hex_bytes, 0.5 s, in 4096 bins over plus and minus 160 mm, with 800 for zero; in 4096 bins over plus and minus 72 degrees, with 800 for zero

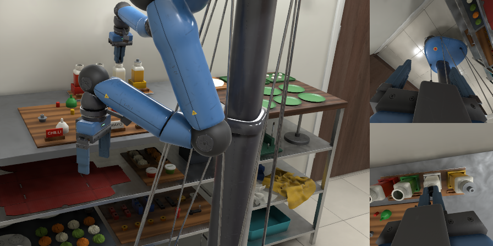R -261 521 1992, -9 98 15, 86 0 52, 11. L -200 560 1071, 0 100 0, 34 0 94, 94. Base. Camera 673, 3 38 93, 100 -7 0

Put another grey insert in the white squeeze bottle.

8068007DB80180A800AD8800800800800800800000800800800
